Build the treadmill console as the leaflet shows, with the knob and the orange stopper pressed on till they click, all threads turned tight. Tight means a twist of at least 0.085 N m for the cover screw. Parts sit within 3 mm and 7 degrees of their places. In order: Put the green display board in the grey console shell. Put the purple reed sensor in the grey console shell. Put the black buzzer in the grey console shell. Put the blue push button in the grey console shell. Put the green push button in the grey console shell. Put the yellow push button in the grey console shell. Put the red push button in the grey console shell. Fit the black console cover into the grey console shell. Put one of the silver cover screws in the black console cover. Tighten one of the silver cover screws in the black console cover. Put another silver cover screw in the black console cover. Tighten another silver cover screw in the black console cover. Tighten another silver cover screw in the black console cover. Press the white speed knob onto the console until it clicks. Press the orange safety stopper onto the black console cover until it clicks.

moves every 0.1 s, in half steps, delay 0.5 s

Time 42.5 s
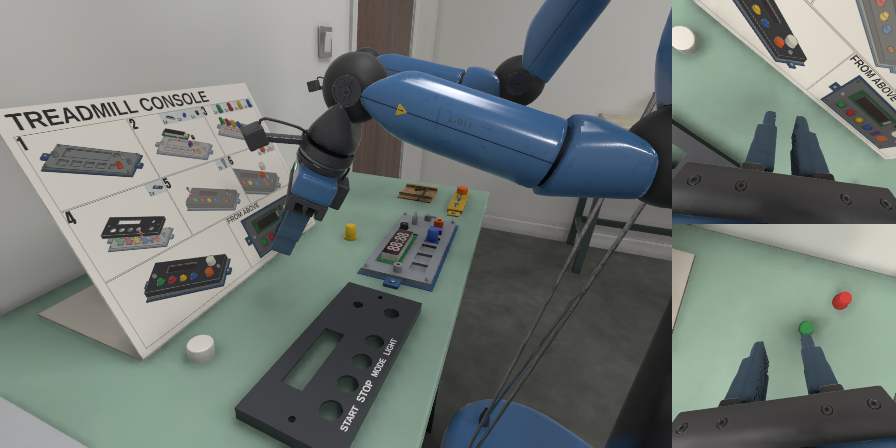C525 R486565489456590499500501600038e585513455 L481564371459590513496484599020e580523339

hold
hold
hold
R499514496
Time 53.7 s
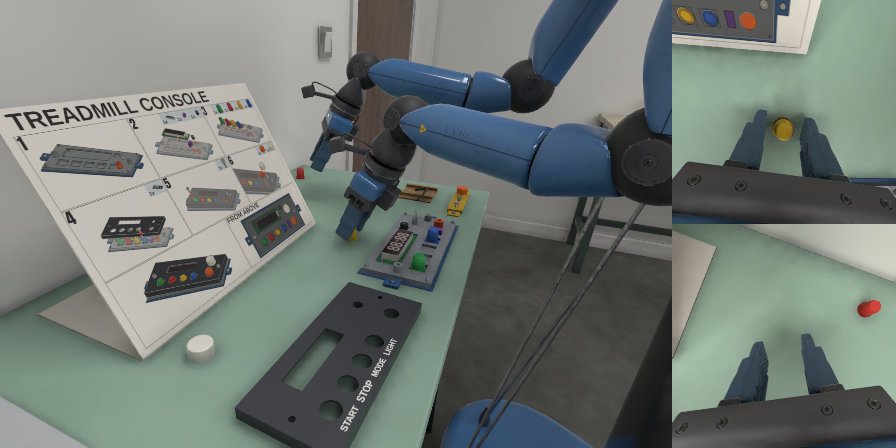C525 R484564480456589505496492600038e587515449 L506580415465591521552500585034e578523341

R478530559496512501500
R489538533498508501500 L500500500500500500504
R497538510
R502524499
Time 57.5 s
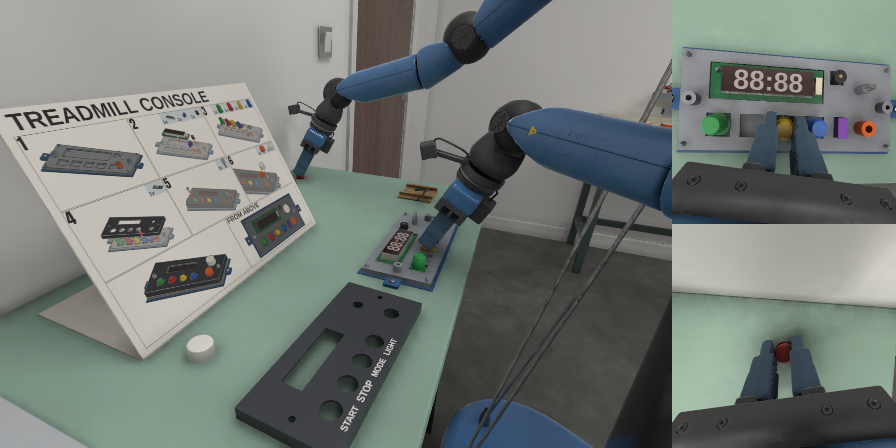C525 R474579506456589507516500599019e565496468 L540578401463589525552498585019e589518311

hold
R500496500 L500500500499500498510
R500476500 L500500500500500500505
R502452496
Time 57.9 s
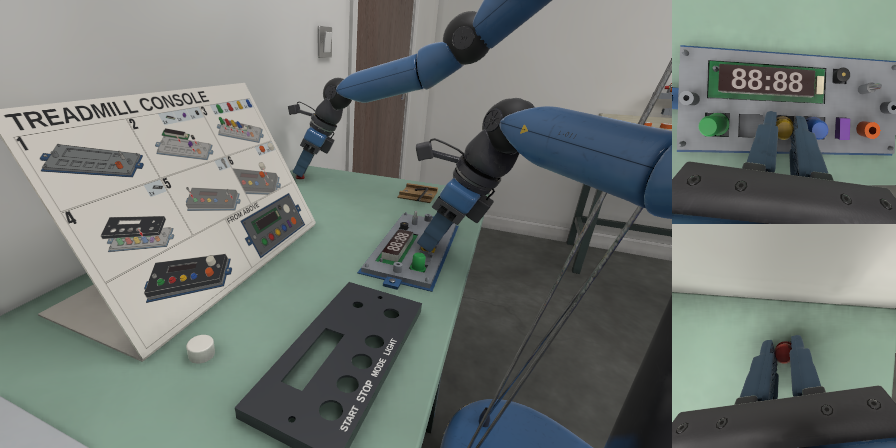C525 R474579506456589507516500599019e565496468 L540578401464591522552500585019e588519314

R514436478500494500500
R524430458500488497500
R535442436501482494500
R544460417501476494500
R549478406501472494500 L500484500
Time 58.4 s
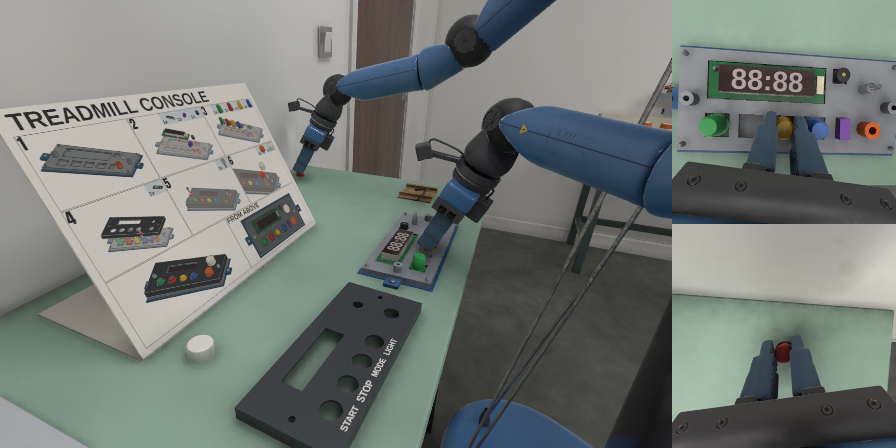C525 R474574506456589507516500599019e568499466 L540578401465591522552500585019e588519314

R552488404499470496500 L499462498
R552496404499470496500 L493444483501490494500
R552500404499472496500 L485438464505478489500
R553500401499472496500 L472450444507464483500
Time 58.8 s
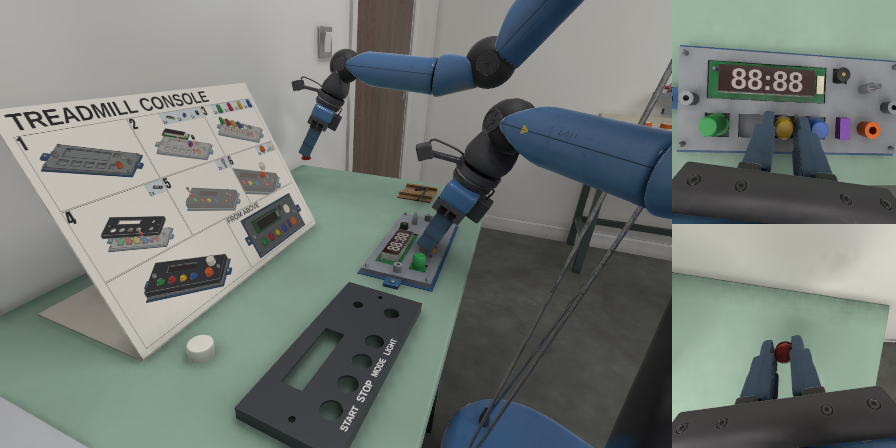C525 R481562493457590502503499600019e579509458 L540579401465591522552500585024e588519314

R553500401499470496500 L463468423509450479540
R551500403498470497500 L460484416508444477540
R552502404497470500500 L459494414507442478540
R552502404497470500500 L458500412505440479540
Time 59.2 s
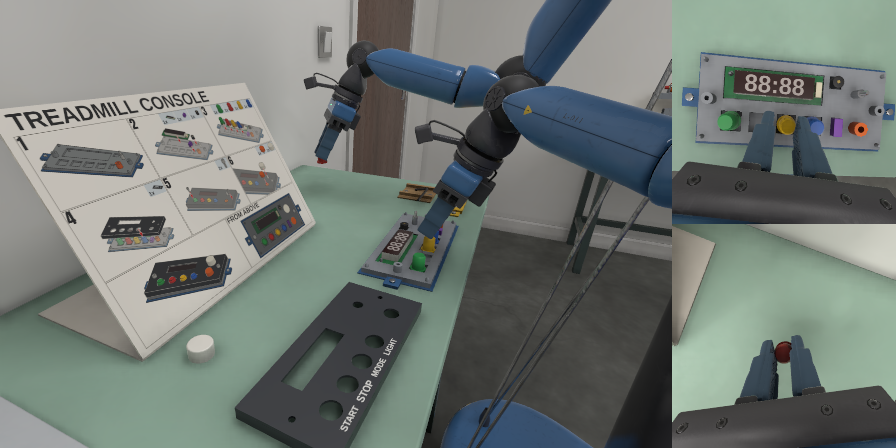C525 R493560472461592494481498598019e591516449 L538568397467592521545496589024e591518313

R552500404497470500500 L458502412504440478540
R552500404497472500500 L459502414502440479535
R552502404497472500500 L458502412501440480500
R549500404498472501500 L458504412499440481500
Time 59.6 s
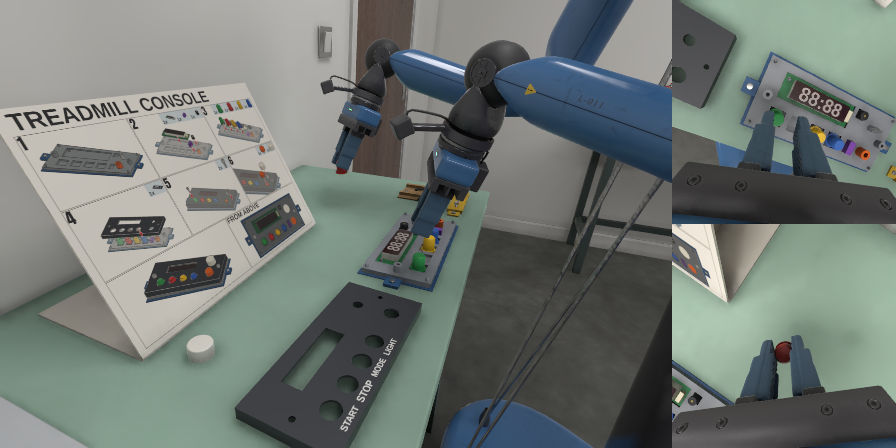C525 R504560451465592485460499592019e602520442 L529563380476596516505485599031e603517318

R549500404497472502500 L458504412497440482500
R552500404495470503500 L458504412494440485500
R552500404495470503500 L459504414494440485500
R551508405495472503500 L464518425494448487500
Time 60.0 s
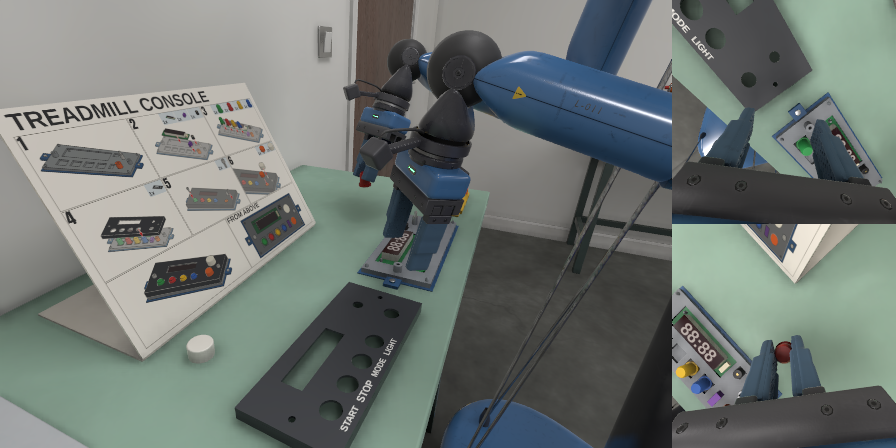C525 R517560427469592476439500579019e612522438 L519563358487599509454486587068e604519331

R548518409495474503500 L472538444493460490500
R538542429495480503500 L482546468494478495500
R527566451497486502500 L492542486496492498500
R514564475498492501500 L499528498
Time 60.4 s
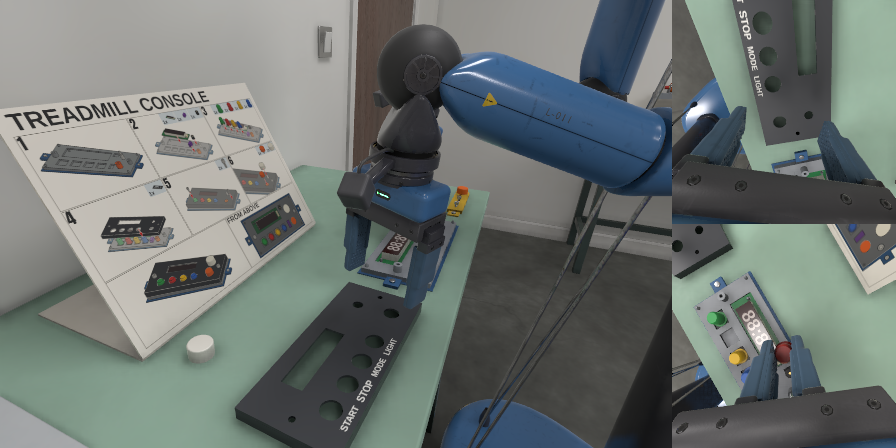C525 R527560408473591469425500566019e621523437 L511564342496600504422494563080e592522339

R504548492
R500528500
hold
hold
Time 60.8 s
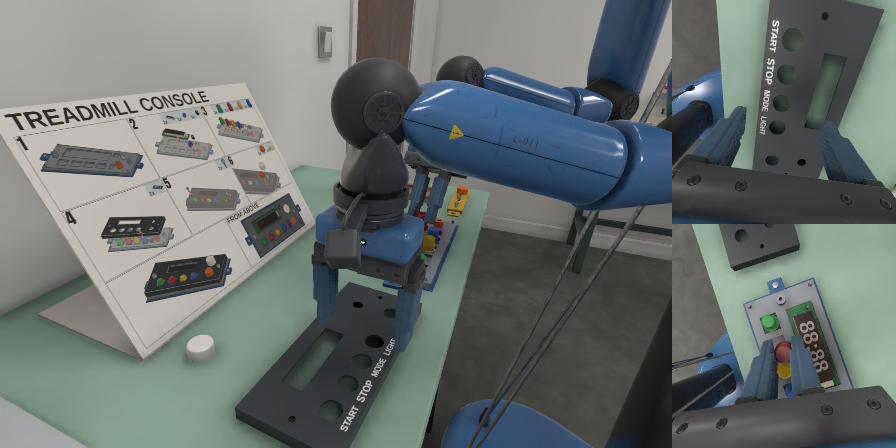C525 R536571392476590462415500553019e626523439 L507574333501600500411500546080e586523340

hold
R500502500497500507500 L503512500
R500504500494500512500 L504524502500498500500
R504504502494500509500 L502526503
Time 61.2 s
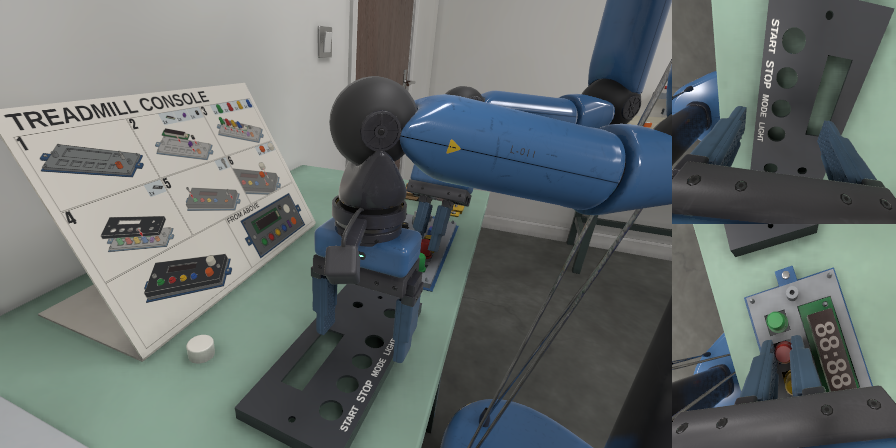C525 R536576392476589462415500552019e626523439 L507574334500600500411500546080e587523340

R505502504 L501522502500500500479
R501502502502500499500 L500512500
R500504500504500492500
R497506500505500489500
R497506500504500492500
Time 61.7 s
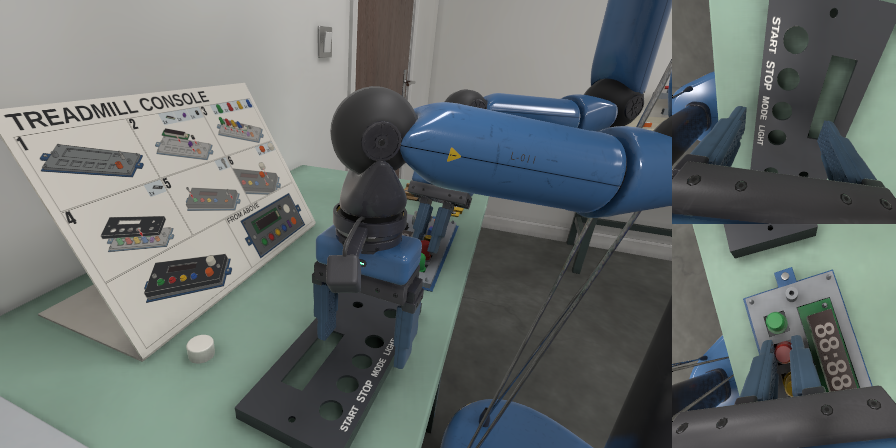C525 R536577392472587460415497552019e630523440 L508578334500600500411500546080e587523340

R500502500502500496500 L500500500500500500493
R500500500 L500500500500500500492
hold
hold
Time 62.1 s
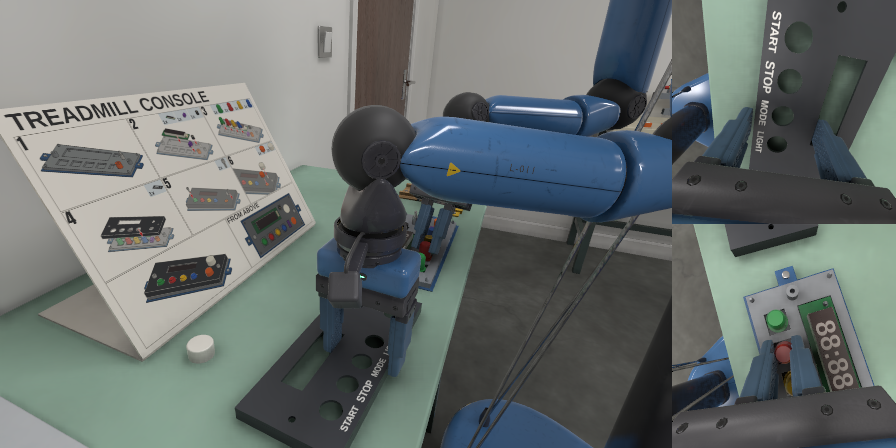C525 R537577392474588461415498552019e627523439 L508580334500600500411500546064e588523340

R500500500500500500510
R500500500500500500505
hold
hold
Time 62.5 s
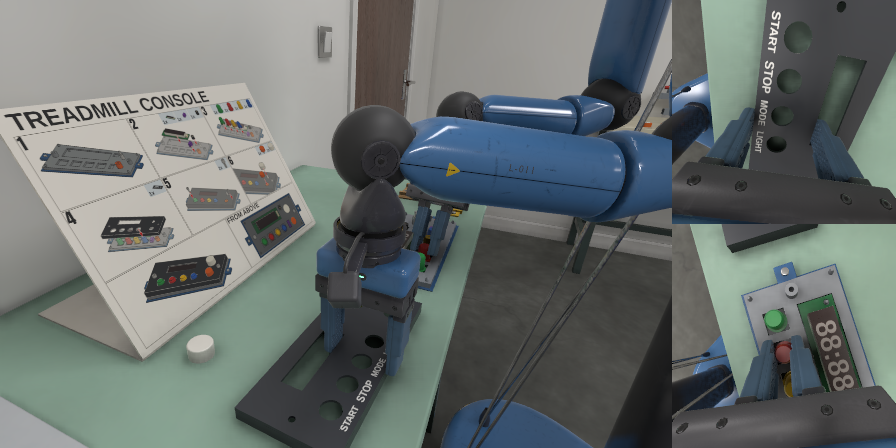C525 R536578392476589462415500552019e626523439 L508580334500600500411500546064e587523340

hold
hold
R500488500 L500488500
R500466500 L500468500
R508448511503502500500 L505446511
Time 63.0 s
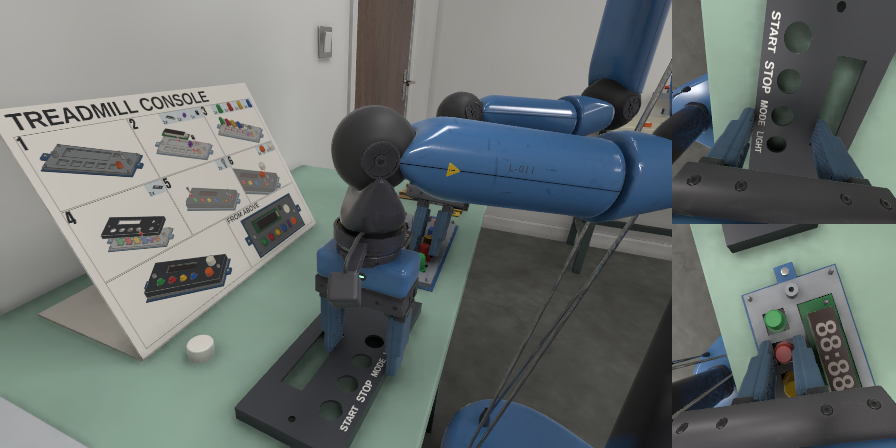C525 R536578392476589462415500552024e626523439 L508580334500600500411500546064e587523340

R519440531507504503500 L514430530
R533446553511506502500 L525432553500498500500
R545460571515508504500 L535448573
R552476583518508504500 L543468585502498499500
R555488588519510506500 L544482589502498499500
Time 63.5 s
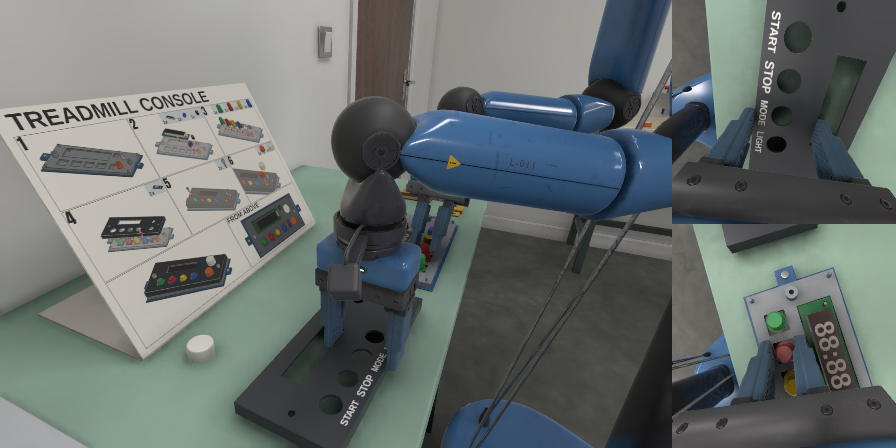C525 R536573392476589462415500553024e627523439 L508576334500600500411500546064e588523340

R554494589521510505500 L542492590
R552496588521510505500 L543498592502498499500
R552496588519510506500 L543500592
R555494588519510506500 L544500594502498499500
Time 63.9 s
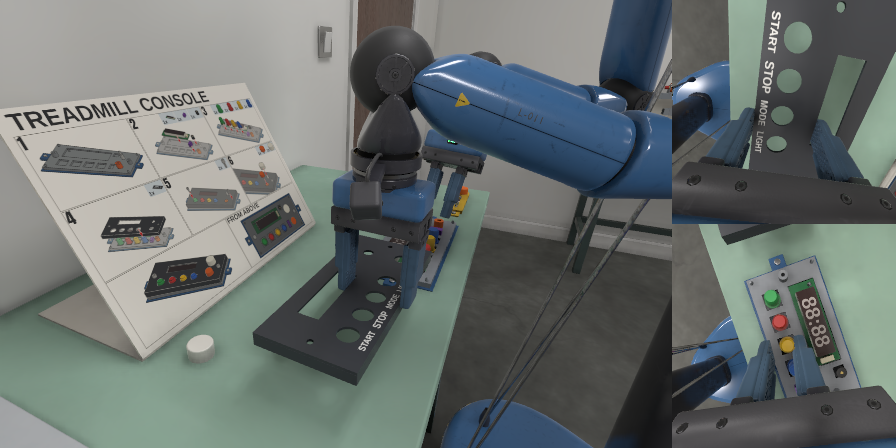C525 R546562407472592474418491557024e639521442 L515562350500600499411500545064e592522337

R551496582519510506500 L543500595
R541500569516508506500 L543500595502498499500
R528510546511506505500 L543502592
R513524522 L542502593502498499500
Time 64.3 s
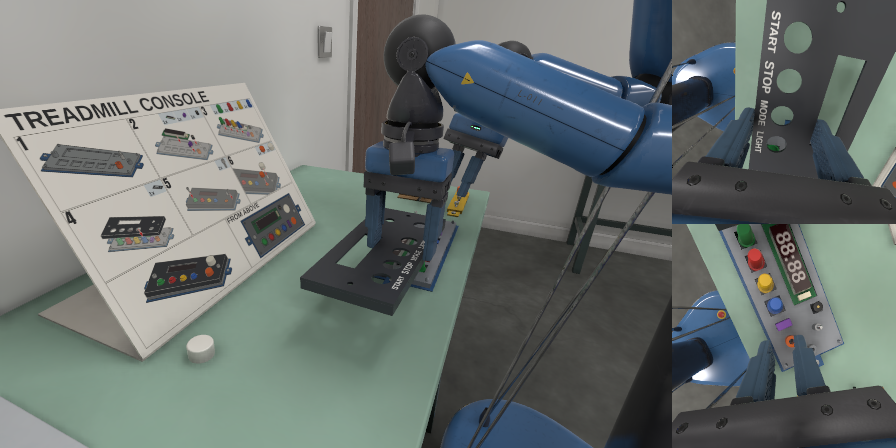C525 R558561426466593489424479561024e656516441 L525561369500600499410500544064e592522332

R503526508 L536510582502498499500
L527526562502498499500
L517538537
L509538516
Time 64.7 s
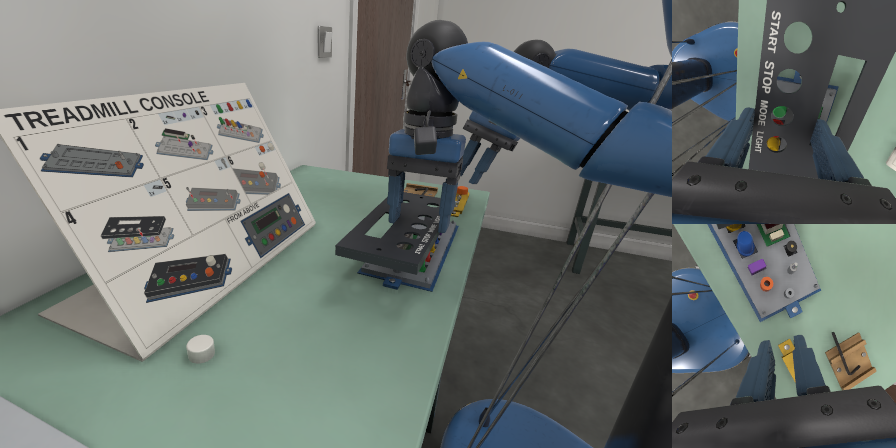C525 R566560440462593501428470562024e669510434 L533561387500600499409500542064e585522332

L502526503
L500512500
R500500500
hold
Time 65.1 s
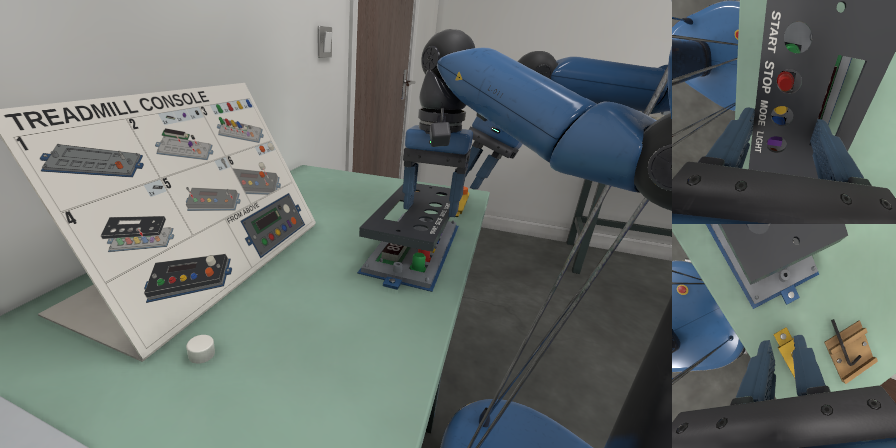C525 R567564442462592502429469563024e669510434 L540565403501600499409501541064e581523336

hold
R504502512503496493505 L500506500
R507504524504492485500 L500514500501498502500
R509508537504486478500 L500518500
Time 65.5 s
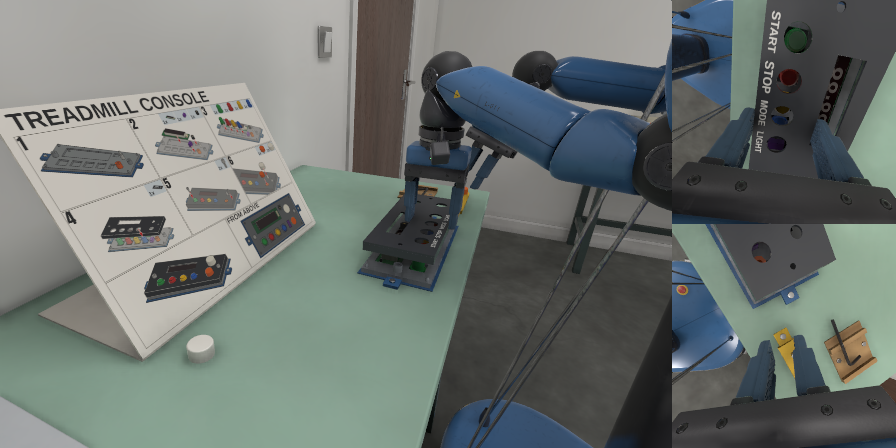C525 R567564442462592502429469563024e669510434 L541570404501600500409501541064e581523336

R509510547502482472500 L500518500
R511510554502480469500 L500518500
R511508554502480469500 L500520500
R512512548500482473500 L500518500
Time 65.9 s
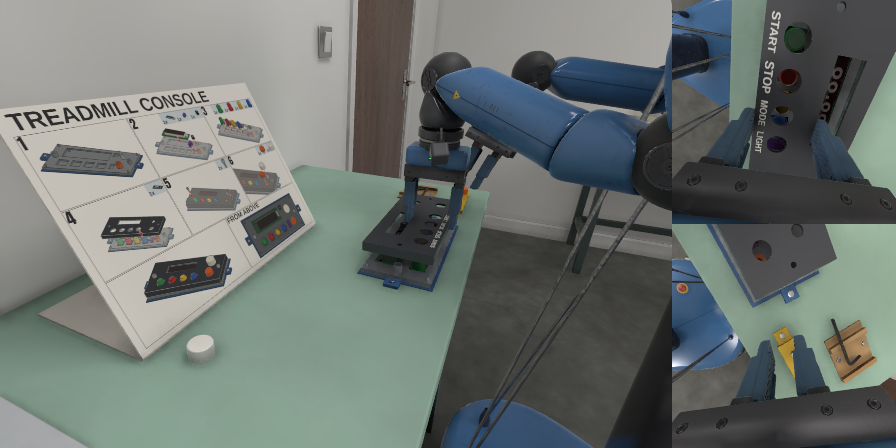C525 R568565444465594503426471561025e667511431 L541571404501600500409501541064e581523336

R510516542500486476500 L500516500
R507524527501490484500
R503530510500496493500 L500502500498500501500
R501520502
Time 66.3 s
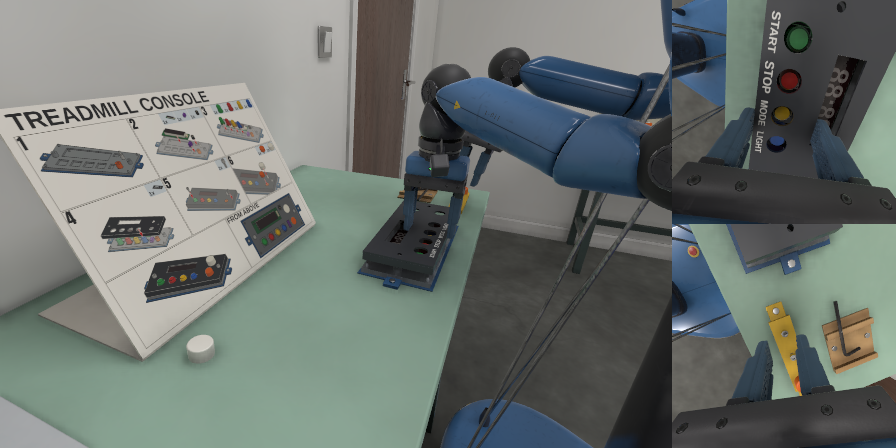C525 R570567456487599501413489548029e652518426 L541576404500600500408500540064e581523335

R500506500
hold
hold
R497514500 L500502500500500500510
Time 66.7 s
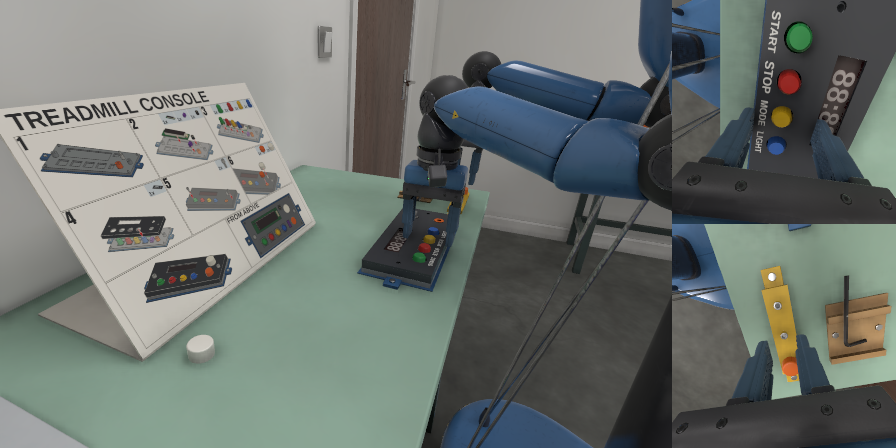C525 R572572462500600499409500541029e644520428 L541578404500600500409500541064e581523335

R496528498
R496530498
R499524498500500500472
R500514500
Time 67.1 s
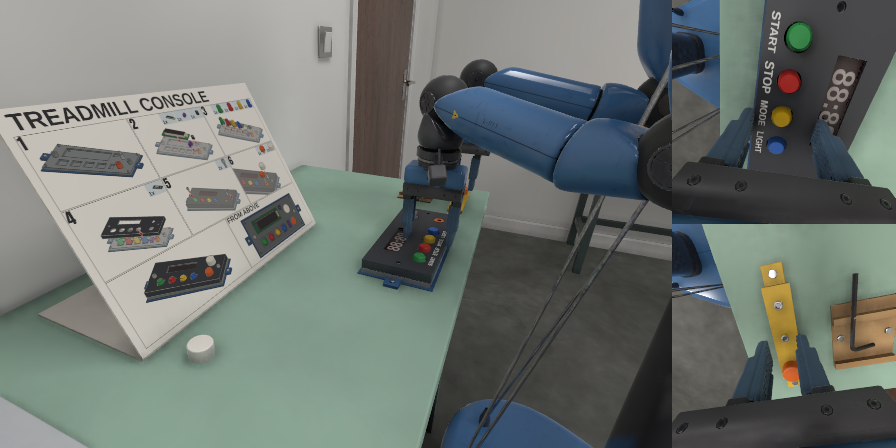C525 R572573462500600499409500541029e644520428 L541578404500600500409500541064e581523335

hold
hold
hold
hold
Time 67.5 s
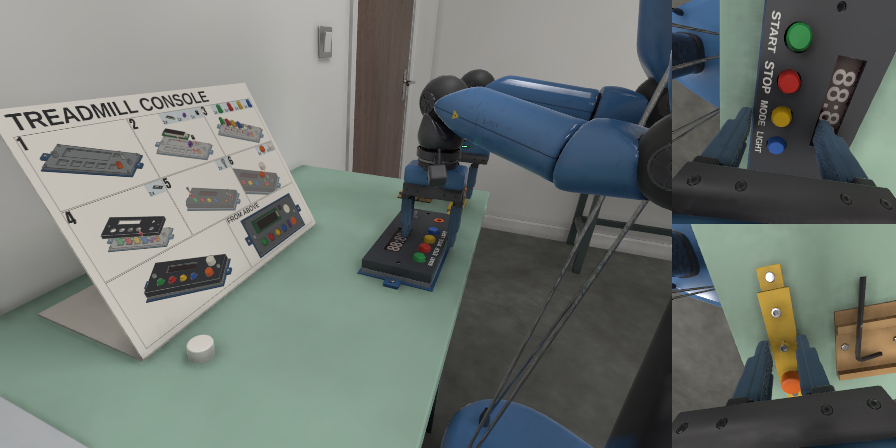C525 R571579461500600499409500541029e644520428 L541578404500600500409500541073e581523335

L500496500
L499476498
L498456497500496500500
L489448488500478503500
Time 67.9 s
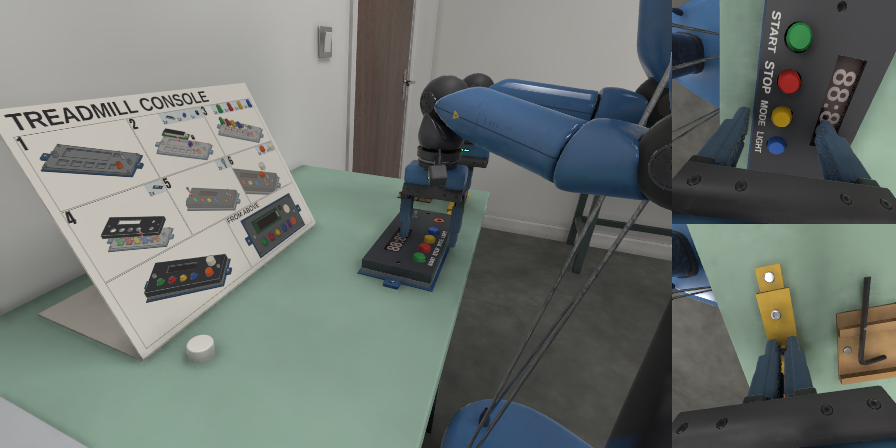C525 R571580461500600499409500541009e644520428 L541578404500600500409500541073e581523335

L479448478501458504500
L472458471502444506500
L467472467502438506500
L466480465502434506500
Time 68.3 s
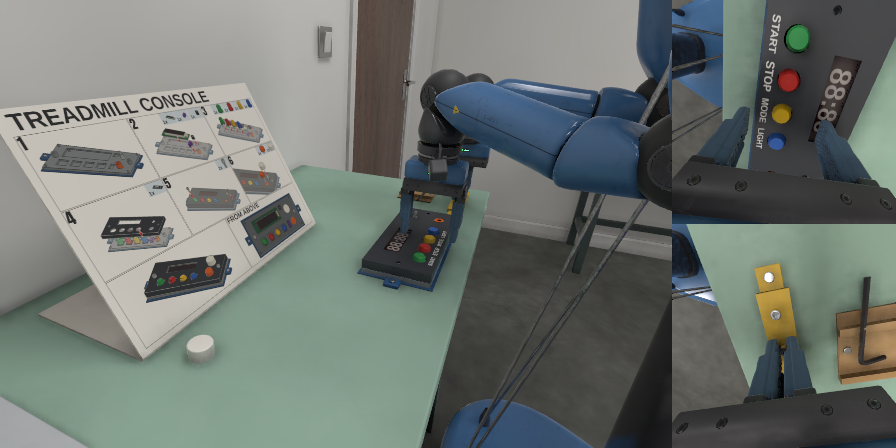C525 R571580462500600499409500541009e644520428 L540573404500600500408500540074e581523335

L466484465503432508500
L466488465503434508500
L466492463505434507500
L466492463506434508500
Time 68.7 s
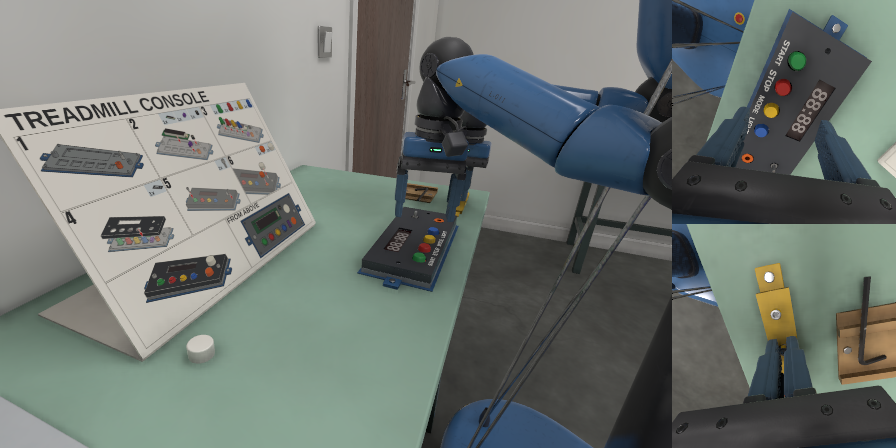C525 R571580461500600499409500541009e644520428 L534563397495600500400495495074e583523334

L466492465507434507500
L466492465507434507500
L466492465507434507500
L466492465510434507500
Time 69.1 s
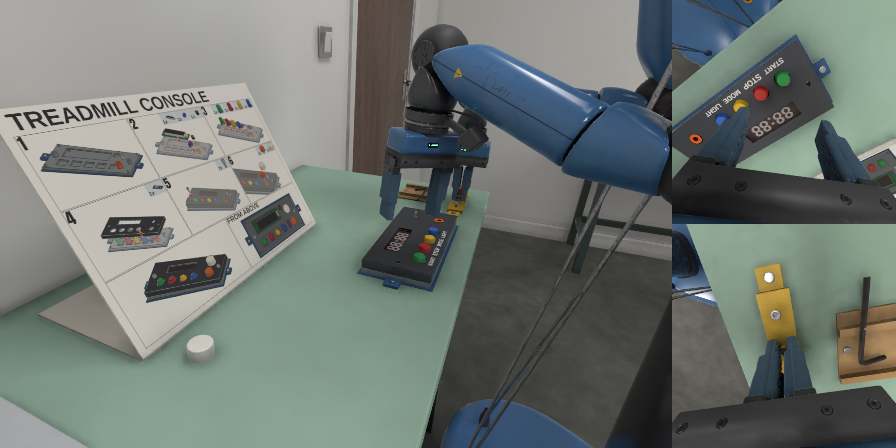C525 R571580462500600499409500541009e644520428 L526561389490600500416492446074e585523333

L467492464510434507500
L467492464510436507500
L465492464512436506500
L465492464513434508500
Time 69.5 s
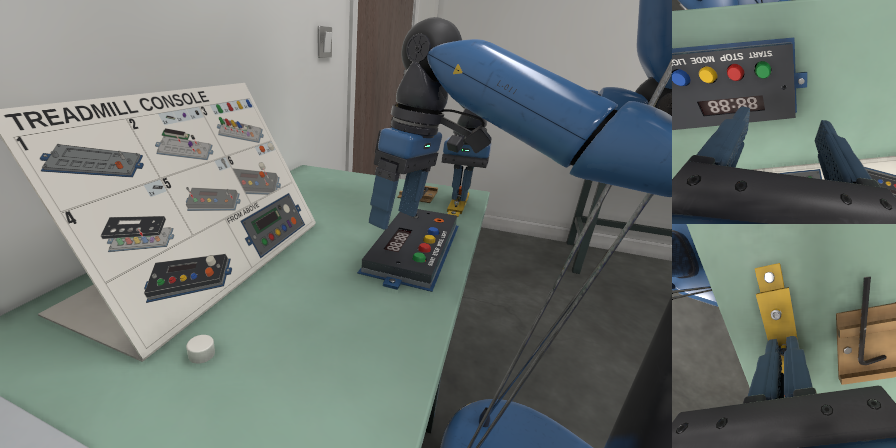C525 R571580461500600499409500541009e644520428 L519559382486599500448492415074e587522333

L466492465513434508500
L466492465515436507500
L466490465515436507500
L467492464516436508500
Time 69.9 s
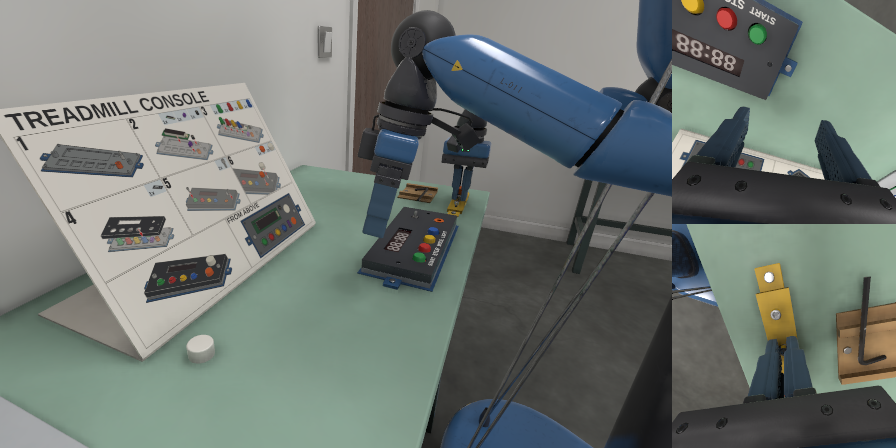C525 R571580461500600499409500541009e644520428 L511557373480598500502501400074e588522333

L466492465517436507500
L466492465519436506500
L466492465519436509500
L467492464520436508500
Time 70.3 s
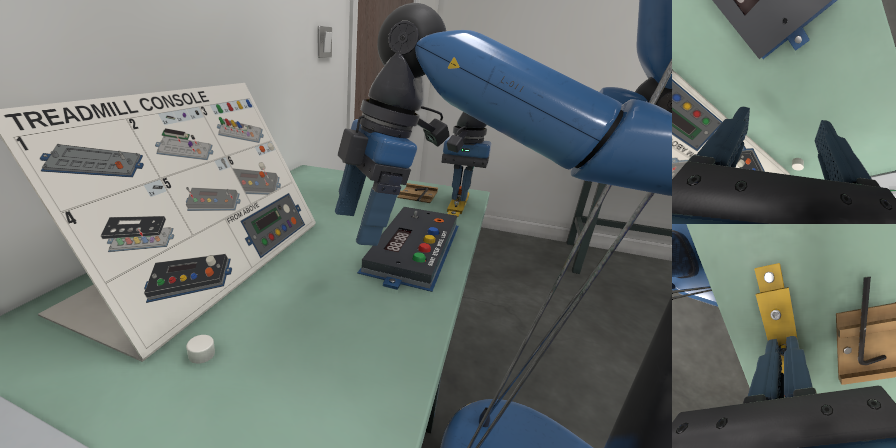C525 R571580461500600499409500541009e644520428 L504556367476597500543511411074e588522335

L467492464520436508500
L466492465520438508500
L466492465522438507500
L465490464523438505500
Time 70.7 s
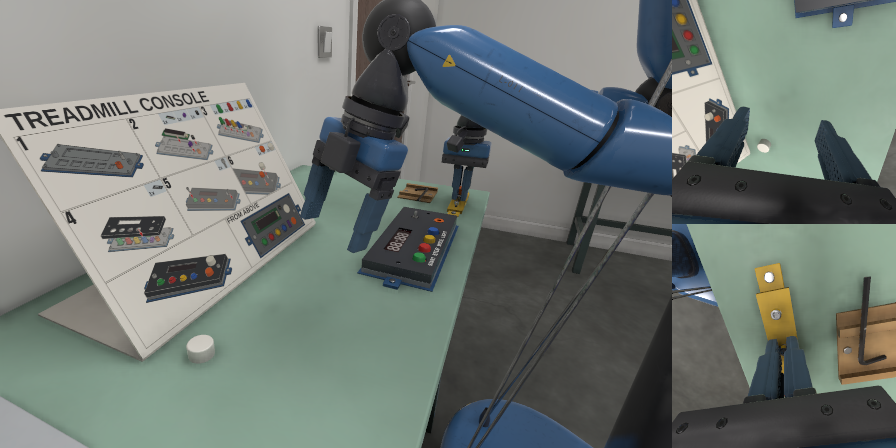C525 R571580461500600499409500541009e644520428 L497554359470595500579525444074e587523337

L465490464525438507500
L467492464525438507500
L468492466525440507500
L471494469522446507500
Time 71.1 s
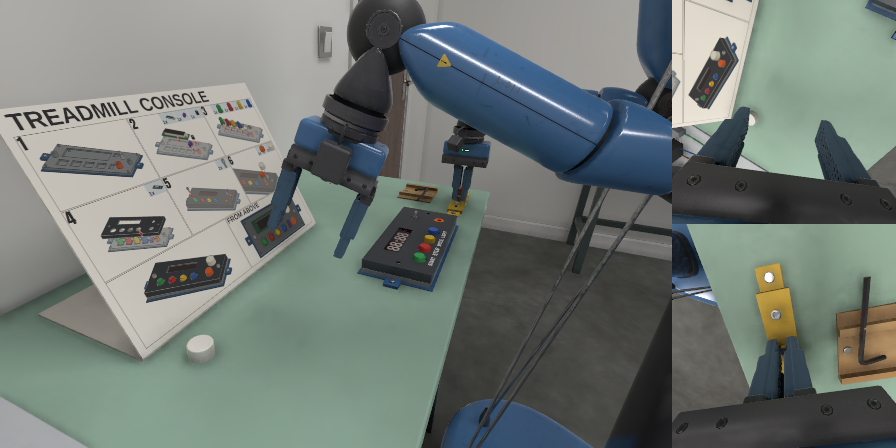C525 R571580461500600499409500541009e644520428 L488552350465593500593535498074e584523338

L474502474519454506500
L484514484512472504500
L494524492506488501500
L499518498501496502500
